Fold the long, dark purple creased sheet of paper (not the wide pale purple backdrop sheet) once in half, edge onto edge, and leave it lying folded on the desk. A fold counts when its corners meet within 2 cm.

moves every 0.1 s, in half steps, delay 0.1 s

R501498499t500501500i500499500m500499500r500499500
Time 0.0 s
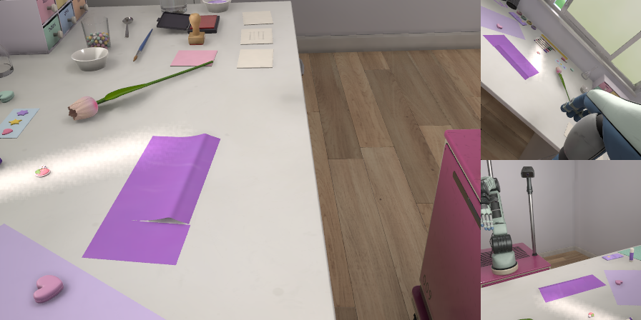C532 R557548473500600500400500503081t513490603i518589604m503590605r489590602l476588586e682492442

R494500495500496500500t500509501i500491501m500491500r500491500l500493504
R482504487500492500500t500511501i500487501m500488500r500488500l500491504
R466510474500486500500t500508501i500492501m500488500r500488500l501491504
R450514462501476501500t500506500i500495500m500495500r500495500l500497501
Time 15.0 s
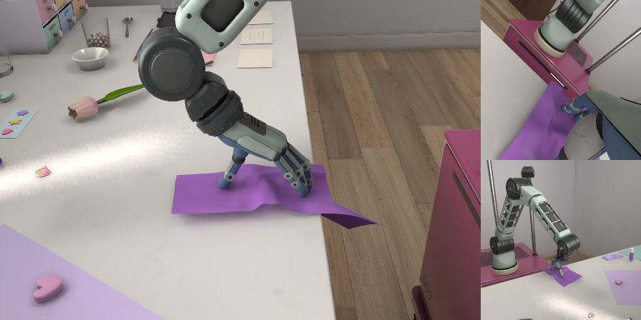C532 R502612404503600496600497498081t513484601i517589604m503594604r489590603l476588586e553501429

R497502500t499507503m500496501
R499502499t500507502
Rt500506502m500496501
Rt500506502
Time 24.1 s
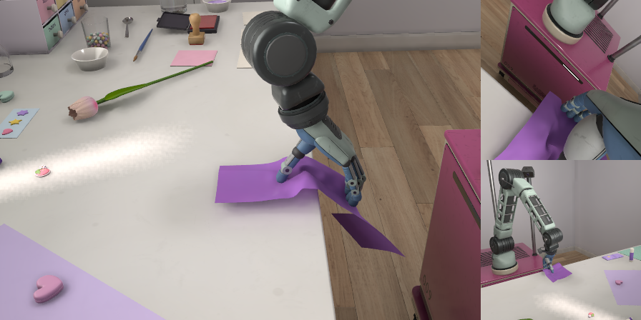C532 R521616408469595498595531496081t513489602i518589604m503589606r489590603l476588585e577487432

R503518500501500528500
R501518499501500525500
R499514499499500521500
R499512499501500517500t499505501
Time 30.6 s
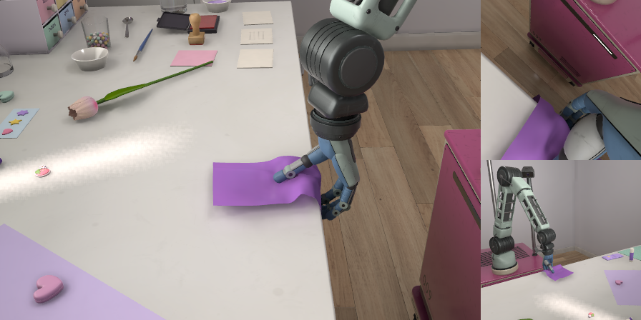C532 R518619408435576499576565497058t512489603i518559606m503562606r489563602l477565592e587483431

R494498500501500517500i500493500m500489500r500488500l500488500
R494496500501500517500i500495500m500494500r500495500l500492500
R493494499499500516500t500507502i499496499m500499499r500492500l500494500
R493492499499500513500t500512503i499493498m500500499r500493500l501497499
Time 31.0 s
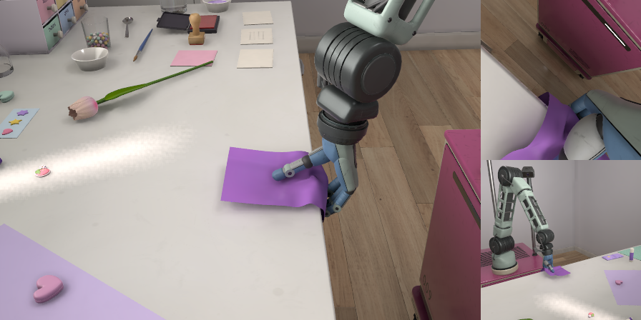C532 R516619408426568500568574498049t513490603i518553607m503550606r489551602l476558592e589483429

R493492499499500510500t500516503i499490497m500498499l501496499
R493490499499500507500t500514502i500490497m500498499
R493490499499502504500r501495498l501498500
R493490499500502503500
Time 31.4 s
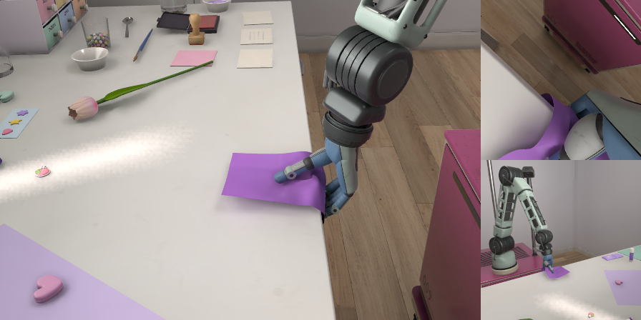C532 R516619408422562499562578499038t512500606i518552606m503549604r489549604l476559592e590483428

Rl500498500
Ri499490497l500499500
Rr501495498
hold
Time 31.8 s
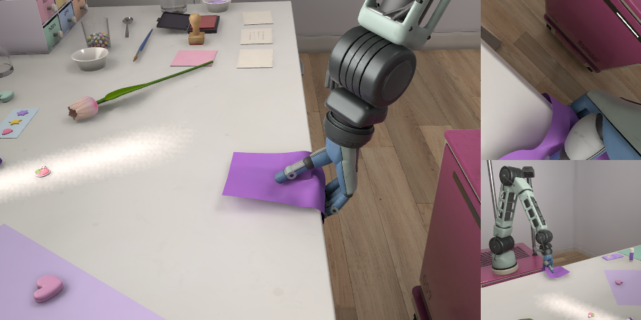C532 R515619408421561500561579499038t512501606i518552606m503549604r489549604l477560592e591483427

hold
Rl500499500
hold
hold
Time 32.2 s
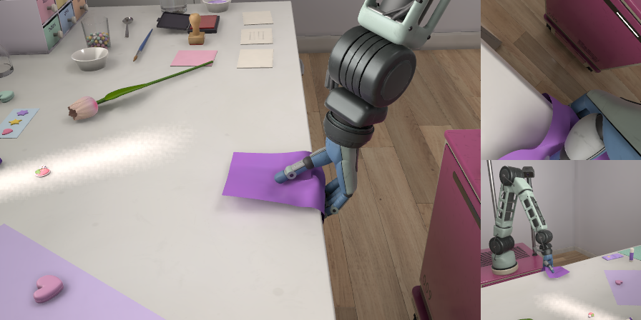C532 R515619408421561500561579499038t512501606i518553606m503549604r489550604l477561592e591483427

R499498499
R503502500497500500500
R508502500
R513500498500502500500l500499500
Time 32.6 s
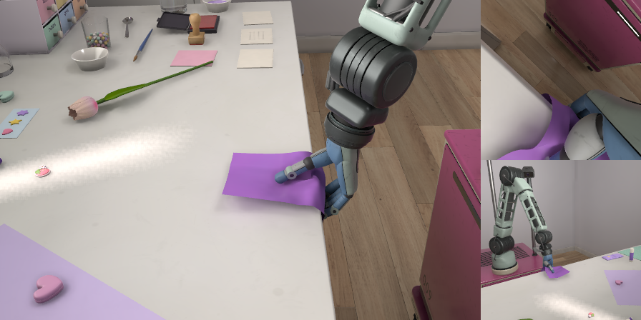C532 R516619408420560499560580498037t512499606i518549605m503549604r490548603l477560592e591483427

R518498498500502503500t501510501
R523498499500500503500
R524498500500500503500l500499500
R521498501500500503500
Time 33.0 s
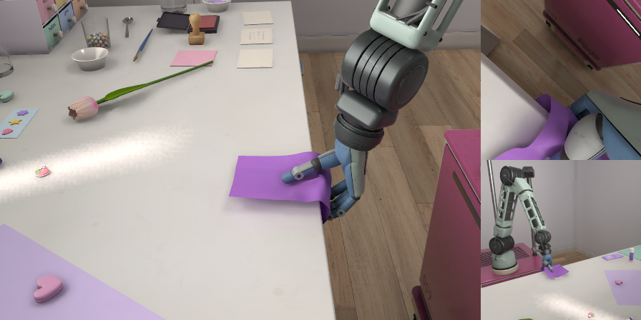C532 R519619408419558500558581497035t512500606i518546604m503549604r490547603l477559592e594482425

R518496501
R516494501
R511494500l500498499
R508492500
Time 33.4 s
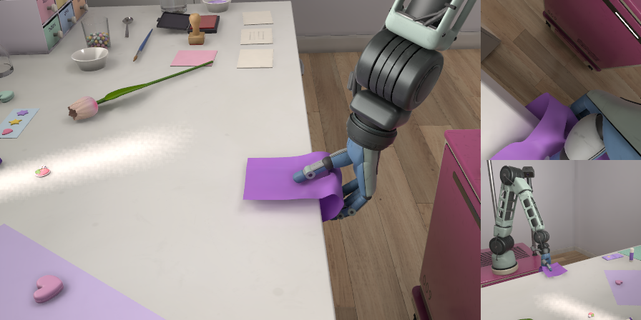C532 R522619408418558500558582498034t513502606i518547605m503549604r490547603l477558592e597481426

R506492500
R503492500
R501492499
R501490499t500503500
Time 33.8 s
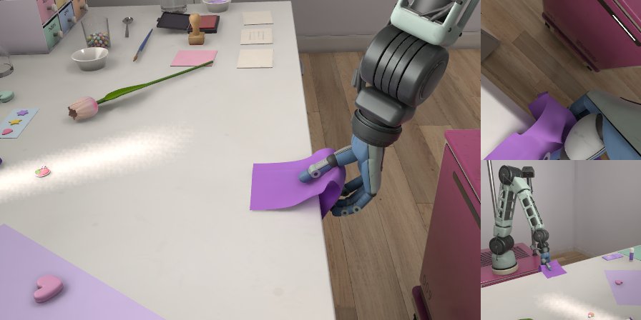C532 R523618408418558500558582497027t513507606i517545604m503549604r490545602l477556591e598481427

R500490500m500499500
R500492500
R501492501
R501490501i500497499
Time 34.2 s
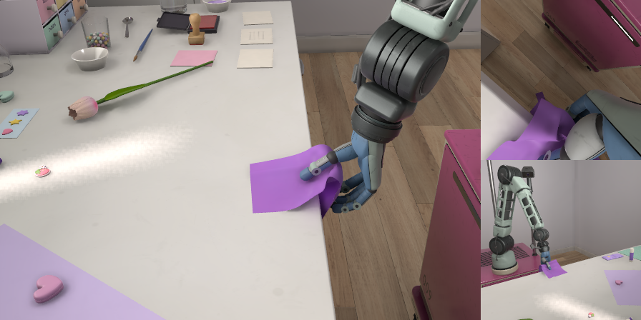C532 R523616408418558500558582497025t513509606i517545604m503548604r490545602l477556591e599480428

R500490500
R500492500
R501490499
R503490500
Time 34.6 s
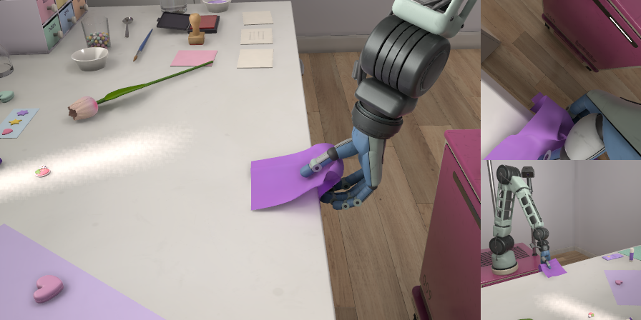C532 R523615408418558500558582497025t513509606i518546604m503548604r490544602l477556591e601480430

R504492501
R506494500
R508496500
R510496501
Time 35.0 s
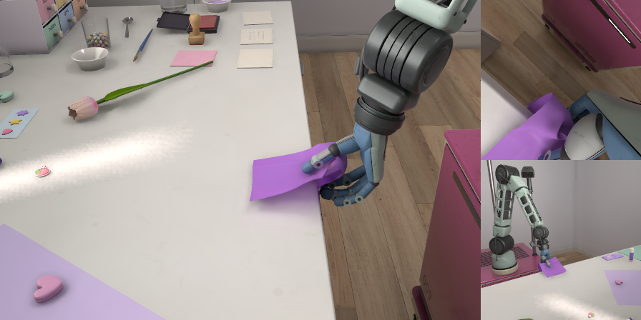C532 R524613408418558500558582497024t513509606i517543603m503548604r490544602l477556591e602479431

hold
hold
hold
hold
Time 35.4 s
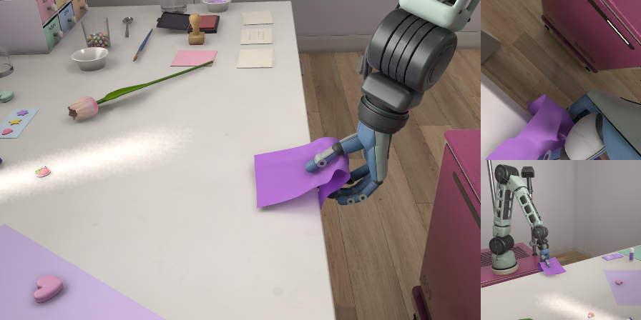C532 R525613408418558500558582497023t513509606i517543603m503548604r490544602l477556591e602479431

hold
R503500500
hold
hold
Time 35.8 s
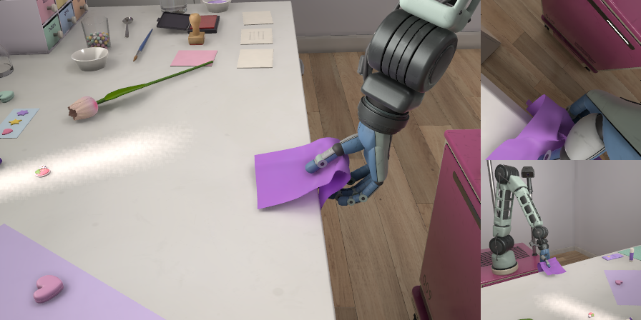C532 R525613408418558500558582497023t513509606i517542603m503548604r490544602l477556591e602479431

hold
hold
R501498499
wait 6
Rt500508499i500496498m500498499r500499499
Rt500512499i499494498m500497499r500498499
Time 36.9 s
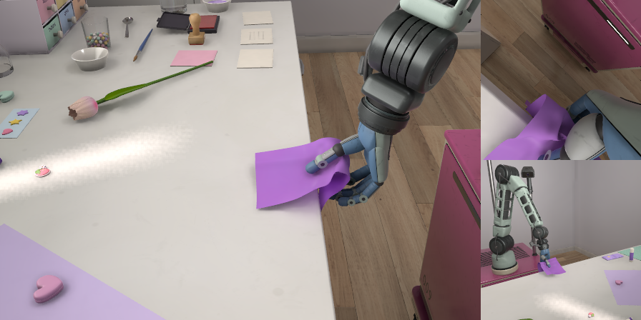C532 R525613408418558500558582497023t513510606i517542603m503548604r490544602l477556591e602479431

R503496500t501521495i499490497m500489498
Rt501520494i499488497m501485499
R504496501t501515494i499490497m501488499
R504496501
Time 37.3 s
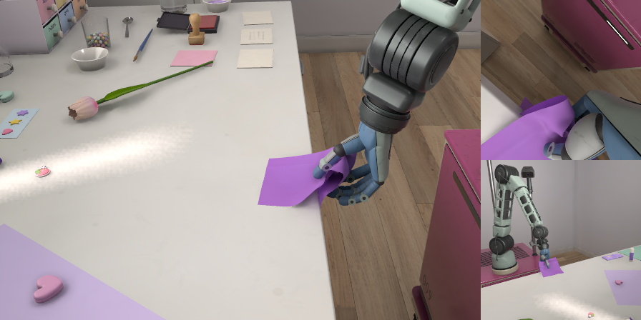C532 R525613408418558500558582497000t513524604i517536603m504537603r490543601l477556591e603479431

R503494500t501513495
R503494500
R503496500t501516495
R504496501
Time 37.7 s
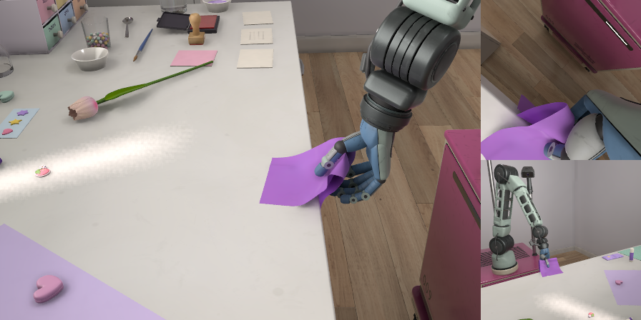C532 R526612408418558500558582497000t514523603i517535602m504535604r490543601l477556591e604479432

R504494501
hold
R504496498
hold
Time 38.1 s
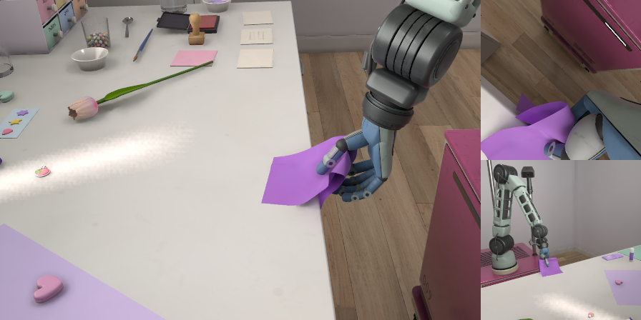C532 R526612408418558500558582497000t514523603i517535603m504535604r490543601l477556591e605479433

hold
hold
R513492501501500499500
R524486500501498496500
R533472500500498489500
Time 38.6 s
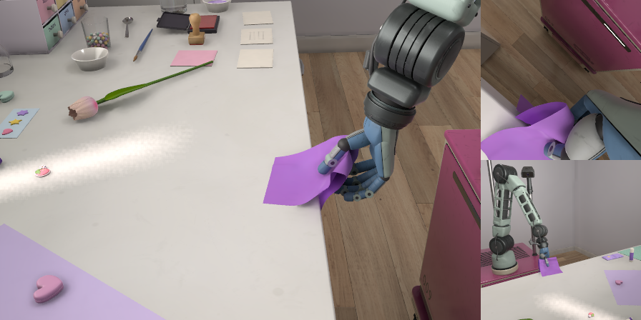C532 R528611408419559500559581498000t514523603i517535603m504535604r490543601l477556591e607478435

R538454500499498483500
R530434500500498476500
R517418499499500472500
R496410499499500472500
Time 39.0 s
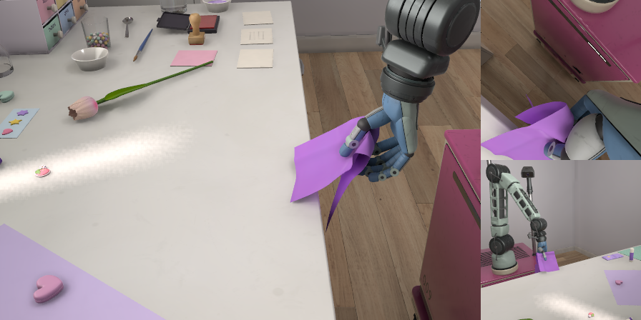C532 R535600408428570499570572499000t514523603i517535603m504535604r490543601l477556591e617476445

R477414501500500476500
R459426500501500484500
R443440499500500492500
R431456501
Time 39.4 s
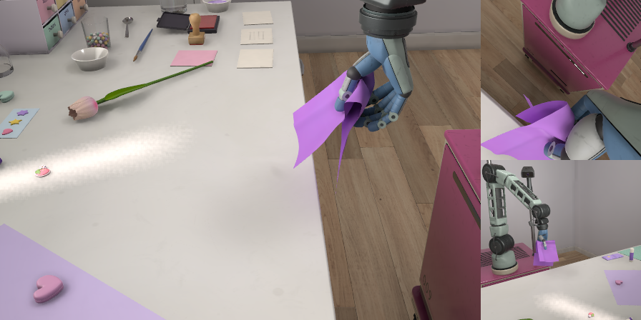C532 R529583408440580498580560498000t514523603i518535603m504535604r490543601l477556591e616476445

R422472502
R416484499
R419494502e447512454
R428498501500500506500
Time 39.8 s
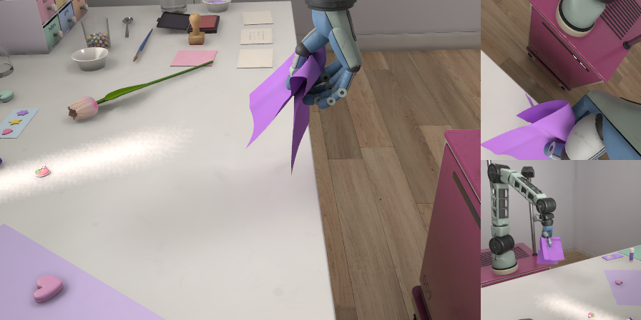C532 R511577408441581498581559498000t514523603i518535603m504535604r490543601l477556591e604478436

R445502498500500508500
R460502502
R476502500500500506500
R490500499
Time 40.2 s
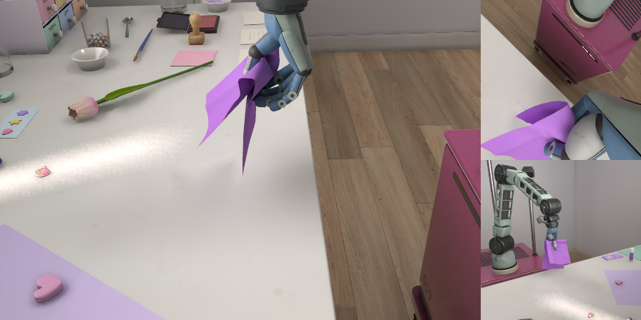C532 R499578409438578498578562498000t514523603i518535603m504535604r490543601l477556591e599480432

R500500500
hold
hold
hold
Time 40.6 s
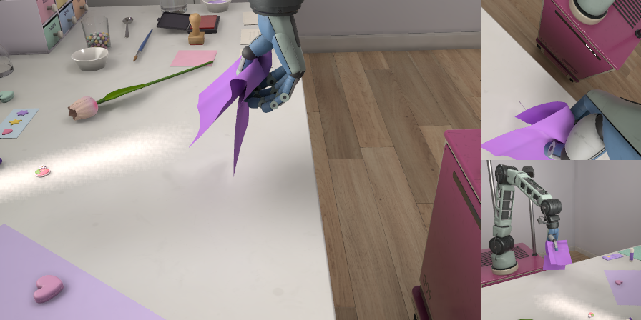C532 R499578409437578498578563498000t514523603i518535603m504535604r490543601l477556591e598480432

hold
hold
hold
hold
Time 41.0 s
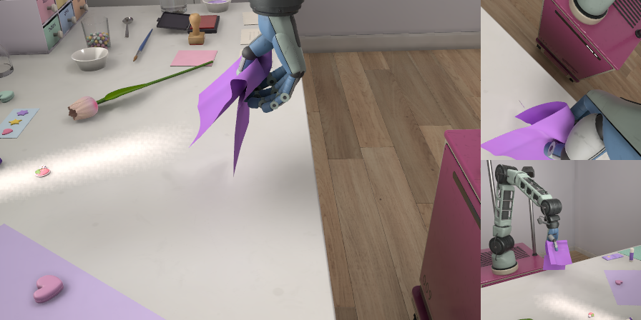C532 R499578408437577498578563498000t514523603i518535603m504535604r490543601l477556591e598480432

R493498499
R482498499
R469498501500500503500
R456498500500500506500
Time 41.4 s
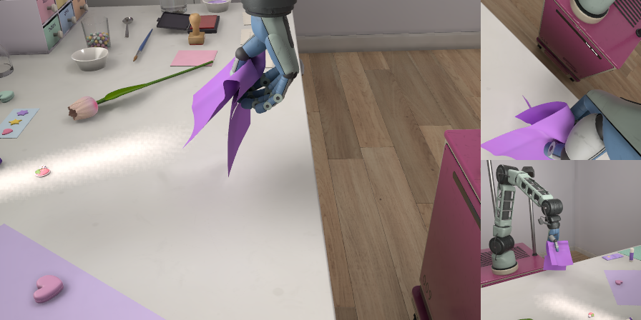C532 R494578409436577498577564498000t514523603i518535603m504535604r490543601l477556591e596481430

R446500502500500506500
R439502501500500508500
R438504500500500508500
R438504500499500510500
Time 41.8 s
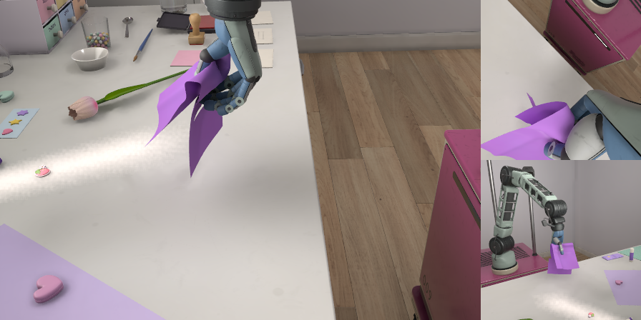C532 R481579409432574498574568498000t514523603i518535603m504535604r490543601l477556591e587484426

R439506501500500511500
R442510501500500511500
R443518499501500514500e459518497
R453526500499500516500e464514510
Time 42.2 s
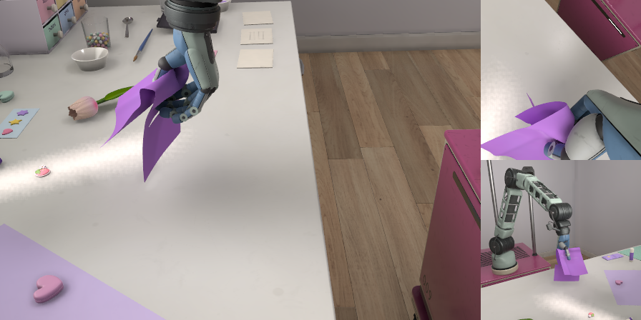C532 R467582409426567499568574499000t514523603i518535603m504535604r490543601l477556591e578488424

R486540498499500516500e482504519
R522548493501500514500e505494515
R542546493500500508500e516492504
R549540491
